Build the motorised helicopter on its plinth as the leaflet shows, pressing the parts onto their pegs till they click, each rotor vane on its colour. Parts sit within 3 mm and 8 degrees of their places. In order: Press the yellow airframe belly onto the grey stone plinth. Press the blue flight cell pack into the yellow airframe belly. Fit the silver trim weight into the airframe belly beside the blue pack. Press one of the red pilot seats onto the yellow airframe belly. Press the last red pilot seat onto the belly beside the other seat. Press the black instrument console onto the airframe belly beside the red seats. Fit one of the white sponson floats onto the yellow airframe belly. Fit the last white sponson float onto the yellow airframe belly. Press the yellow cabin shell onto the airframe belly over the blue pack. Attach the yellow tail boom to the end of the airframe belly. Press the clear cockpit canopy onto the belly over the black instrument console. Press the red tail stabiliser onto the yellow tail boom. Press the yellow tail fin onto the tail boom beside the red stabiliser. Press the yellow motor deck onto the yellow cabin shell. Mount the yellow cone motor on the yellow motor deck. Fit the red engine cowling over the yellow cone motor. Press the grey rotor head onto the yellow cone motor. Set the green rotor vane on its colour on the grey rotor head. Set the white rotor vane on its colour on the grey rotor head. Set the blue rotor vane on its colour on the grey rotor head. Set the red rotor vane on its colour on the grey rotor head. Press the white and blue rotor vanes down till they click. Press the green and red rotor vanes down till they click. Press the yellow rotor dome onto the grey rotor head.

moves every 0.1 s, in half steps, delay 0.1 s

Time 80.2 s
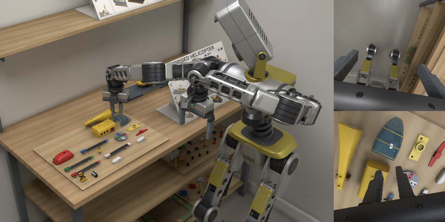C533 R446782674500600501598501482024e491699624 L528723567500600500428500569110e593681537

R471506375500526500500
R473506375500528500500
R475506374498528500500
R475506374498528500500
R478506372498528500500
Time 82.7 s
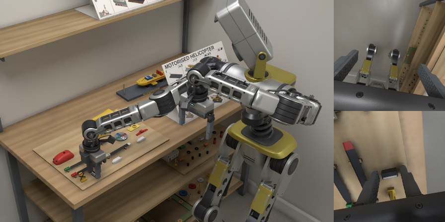C533 R432798593500600500571500429038e499724614 L528723567500600500428500569110e593681537

hold
R500500500502500500462
hold
hold
hold
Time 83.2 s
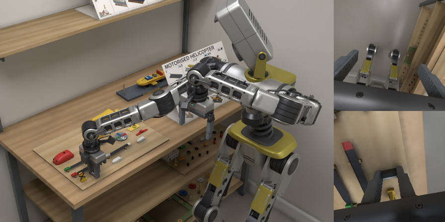C533 R432798593500600501571500430027e499724614 L528723567500600500428500569110e593681537

R500498500
R500492500
R500484500
R500476500
R503470510
R506464527
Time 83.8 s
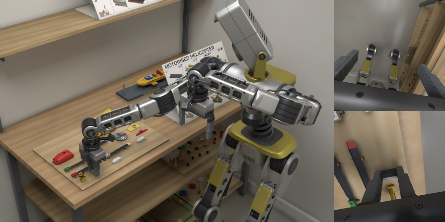C533 R433794594500600501571501430027e500721612 L528723567500600500428500569110e593681537

R512462551e529456475
R519462572500500500500e527452478
R524466593e528454482
R530474615e521460489
R532482627502502500500e508460499
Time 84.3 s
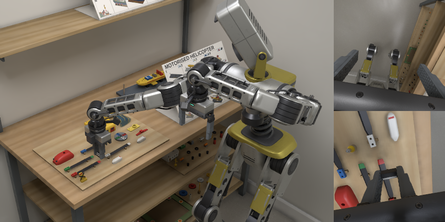C533 R437785611499600500571500429027e506711608 L528723566500600500428500569110e592681537

R532490631e497470507
R530492631
R530494631500502500500
R532494629
R532494629
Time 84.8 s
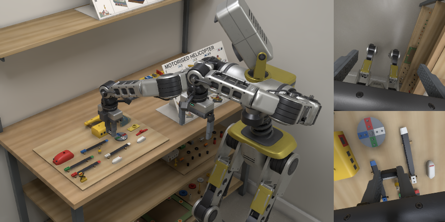C533 R446783646499600500570500428027e505703610 L528723567500600500428500569110e593681537

R530492629502502498500
R530494629
R532494629
R532492629
R532492627500502500500e447486579
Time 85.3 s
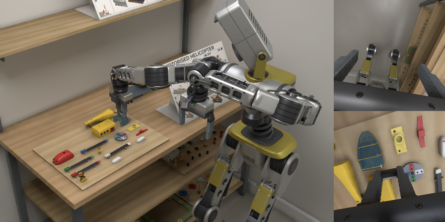C533 R455780684500600500569500428027e490700626 L528723567500600500428500569110e593681537

R532494629
R532494629
R530492629
R530492627
R532492629502502502500
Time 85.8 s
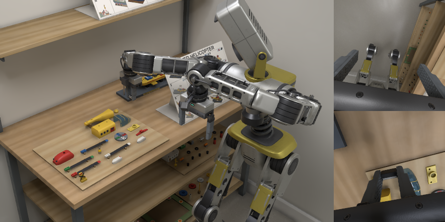C533 R462779715500600500569500427027e480699646 L528723567500600500428500569110e593681537

R532492629
R532492629500502500500
R530492627500502500500
R532492627
R528492619
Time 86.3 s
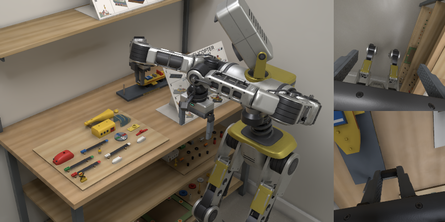C533 R471776749500600500567500426027e476702676 L528723567500600500428500569110e593681537

R526494601
R518498576
R512508553502502500500
R507510533
R502506516
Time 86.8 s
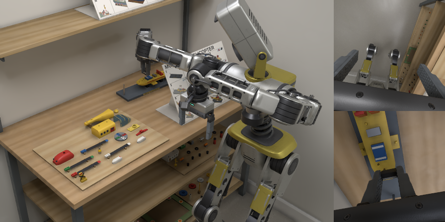C533 R476777771500600500567500426027e482707700 L528723567500600500428500569110e593681537

hold
hold
hold
B496500500
B484500499
B468500498
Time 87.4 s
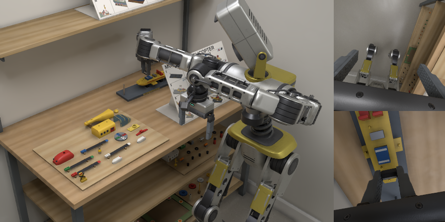C533 R477777772500600501567500426027e482707701 L528723567500600500428500569110e593681537

R505500503498500502500 B454500498
B448500498
B449500498
B458500498
R498500498 B472500499
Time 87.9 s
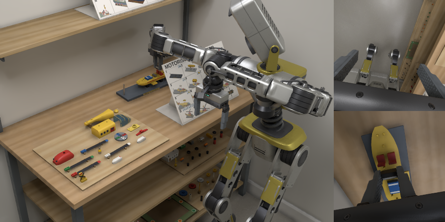C533 R494777789499600500566500425027e498707718 L544723584500600500428500570110e608681554

hold
hold
hold
hold
hold
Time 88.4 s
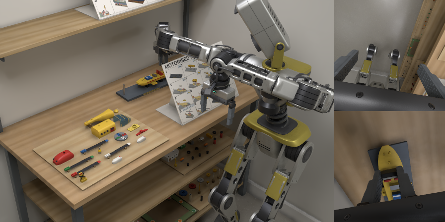C533 R498777794500600500566500425027e503707723 L548723588500600500428500570110e612681558

hold
hold
hold
R502518502
R502536502
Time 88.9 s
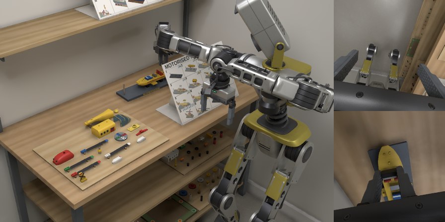C533 R498777794499600500566501425027e503707723 L548723589500600500428500570110e612681558

R502532502
R500518502
R500508500
hold
hold
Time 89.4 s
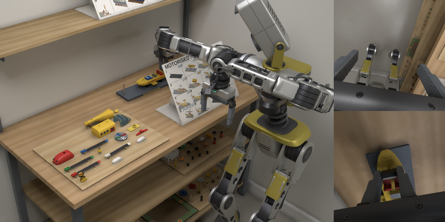C533 R499783795500600500566500425027e504709725 L548723589500600500428500570110e612681559

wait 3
R500502500
R500504500
R500508502
R500510502
R500510500
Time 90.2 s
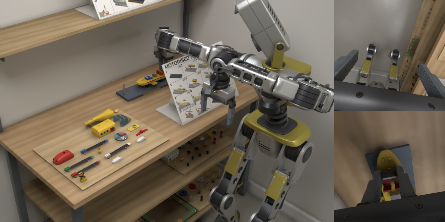C533 R499784795499600500566500425027e504709725 L548723589500600500428500570110e612681559

R500512500
R502512500
R500516500
R500520500
R498522500500500500500
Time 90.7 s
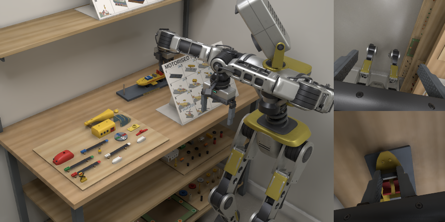C533 R499786795500600500566501425027e504709726 L548723589500600500428500570110e612681559

R498522500
R498528500
R498504502500500500500
R498504500
R498504500500500500500
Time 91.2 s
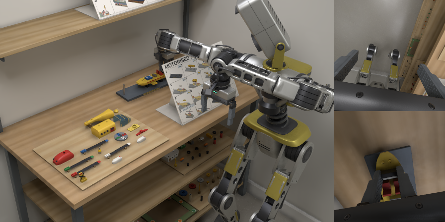C533 R499786795500600501566500425027e504709726 L548723589500600500428500570110e612681558

hold
hold
hold
R500502500
hold
hold
hold
R500500500
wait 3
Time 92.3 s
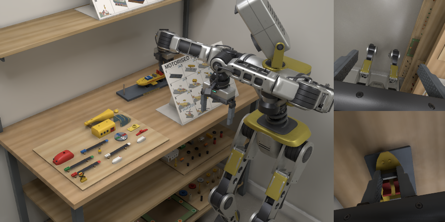C533 R499786795500600501566501425027e504709725 L548723589500600500428500570110e612681559

hold
R500500500500500500534
hold
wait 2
R500496500
R498490500
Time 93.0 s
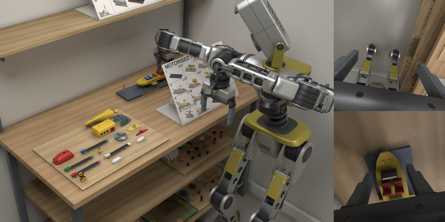C533 R499786795500600501566501425061e504709725 L548723589500600500428500570110e612681559

R498478498
R500462498
R497456492498498500500
R488462476498494500500
R474474456500488500500
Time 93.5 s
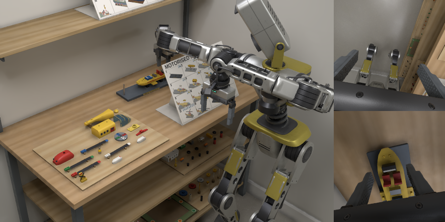C533 R499779794500600501567501425061e503708723 L548723589500600500428500570110e612681559

R463488433500480500500
R454498414500476500500
R446500395500470500500
R443502384500468500500
R444504378500466500500
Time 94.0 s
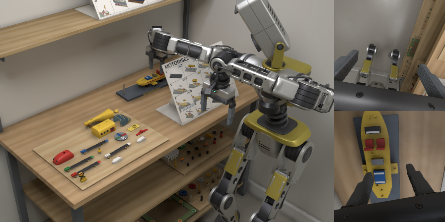C533 R488776775499600501579501439061e498702705 L548723589500600500428500570110e612681559

R445508377500466498500
R447510377500466498500
R452510378500466500500
R455508376498466500500
R457508375498466500500
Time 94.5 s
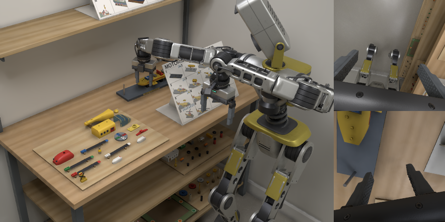C533 R474778742499600501594501467061e498698678 L548723589500600500428500570110e612681559

R459508375500466500500
R461510375500466500500
R463510374500468500500
R467508372498468500500
R469508371498466500500
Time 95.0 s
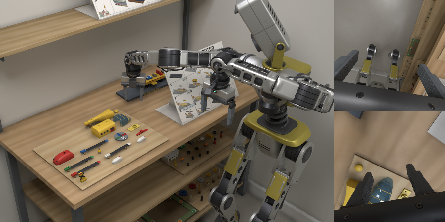C533 R463780708499600501600501498061e506699656 L548723589500600500428500570110e612681559

R471508371500466500500
R475510370500466500500
R479510370500466500500
R481508369500466500500
R483510369500466500500
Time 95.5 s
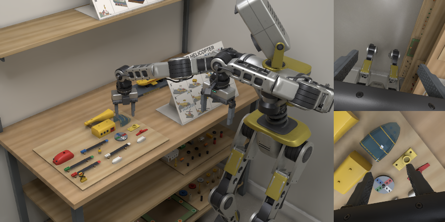C533 R456783674499600501596501529061e516702641 L548723589500600500428500570110e612681559

R484512367498466500500
R488512366498466500500
R490512366500466500500
R494514375500470500500
R497514393498474500500
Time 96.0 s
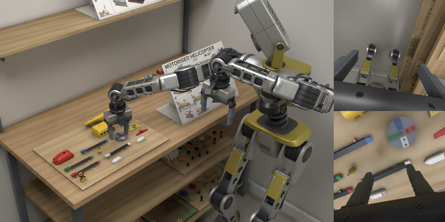C533 R452786635499600501580500560061e522711634 L548723589500600500428500570110e612681559

R499518417498478500500
R498526439498484500500
R498528464500492500500
R499516484
hold
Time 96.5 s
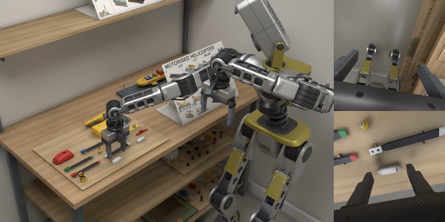C533 R452792617500600501571500571061e519718636 L548723589500600500428500570110e612681559

R500498500498500500500
hold
hold
R500518500
R498536500
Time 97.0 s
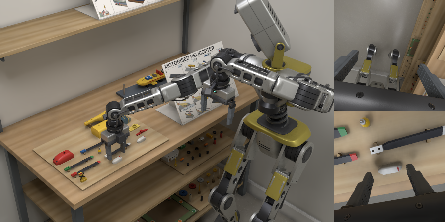C533 R452792617500600500571500571061e520718636 L548723589500600500428500570110e612681559

R498538502
R498526500
R500512500
hold
hold
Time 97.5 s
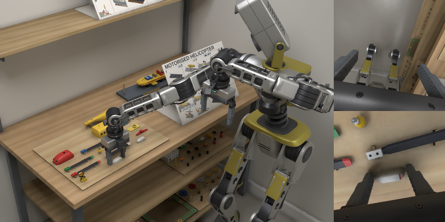C533 R452799617500600500571500571061e518722637 L548723589500600500428500570110e612681559

hold
R500500500500500500460
R500500500500500500460
R500500500500500500460
R500500500500500500490
R500498500500500500490
R500492500500500500490
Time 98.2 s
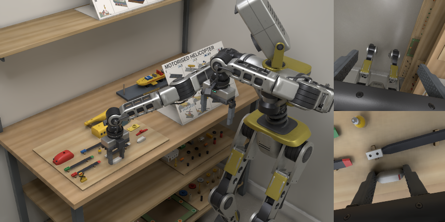C533 R452799617500600500571500571050e518722637 L548723589500600500428500570110e612681559

R500484500
R500476500
R502468512
R505458530
R508458551e518448485
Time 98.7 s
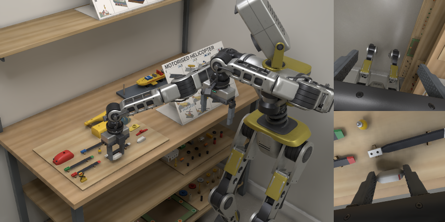C533 R452793619499600500571500571050e519719636 L548723589500600500428500570110e612681559

R510470575
R512484599
R513486619502502500500
R517486629
R518486633
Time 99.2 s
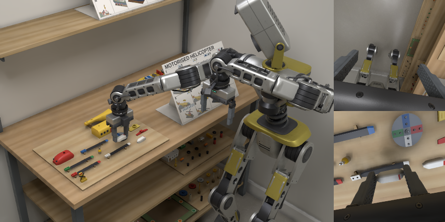C533 R455786643499600500571501570050e523707634 L548723589500600500428500570110e612681559

R516486635500502500500
R516486633
R518488633
R518490633502502500500
R518492633
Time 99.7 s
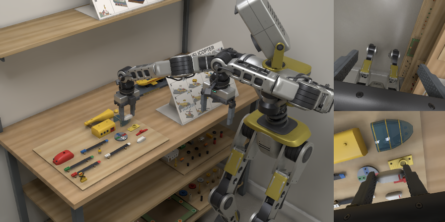C533 R460782683499600500572501569050e514698644 L548723589500600500428500570110e612681559

R516492633
R516492633500502498500
R518492633e457490582
R517494631e462492587
R515492631502502502500
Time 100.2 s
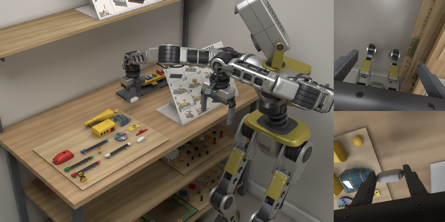C533 R464780715500600499573500568050e505696660 L548723589500600500428500570110e612681559

R516492633
R516492633500502500500
R518494633
R517494631
R516494633502502502500
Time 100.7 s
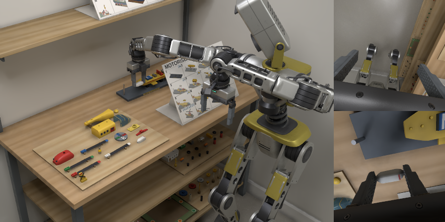C533 R469779750500600499574500567050e498697686 L548723589500600500428500570110e612681559

R516496633
R516500621500502500500
R513502603
R509506580
R507516558
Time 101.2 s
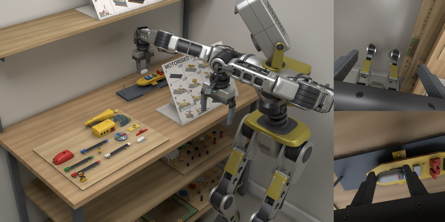C533 R473778782500600499575500566050e500705716 L548723589500600500428500570110e612681559

R504528534
R500536514
R498534502
R498528500
R500518500
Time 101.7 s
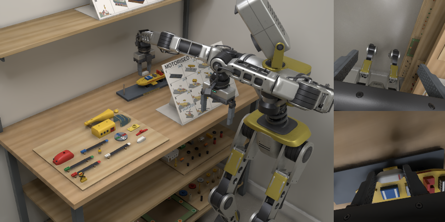C533 R473786788500600500575500566050e504710725 L548723589500600500428500570110e612681559

hold
hold
hold
R502500498
R505502495
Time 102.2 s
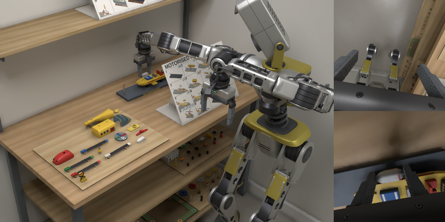C533 R474788788500600500575500566050e504711726 L548723589500600500428500570110e612681559

R505506495
R504508497
R500510500
R500512500
R500514500
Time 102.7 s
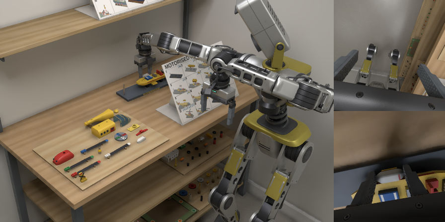C533 R475789787500600500575500566050e504711725 L548723589500600500428500570110e612681559

R500516500
R500516500500502500500
R500520500
R498522498
R498522498
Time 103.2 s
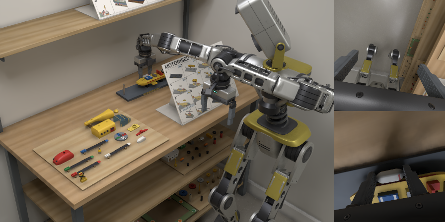C533 R475790787500600501575499566050e504712726 L549723588500600500428500570110e612681559

R498504500498500500500
hold
hold
hold
hold
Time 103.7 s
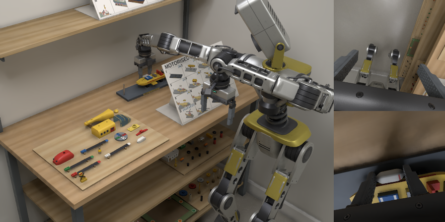C533 R475790787501600501575499566050e504712725 L548723589500600500428500570110e612681559

hold
R500502500500500500500
hold
hold
hold
R500500500
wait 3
R500500500500500500510
R500500500500500500506
hold
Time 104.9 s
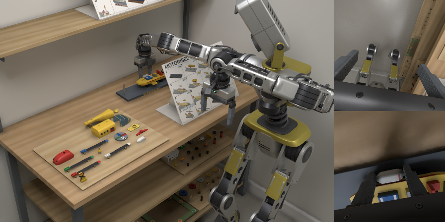C533 R475790787501600501575499566058e504712725 L548723589500600500428500570110e612681559

hold
R500498500
R500490500
R500476498498500502500
R500460498
R497450494
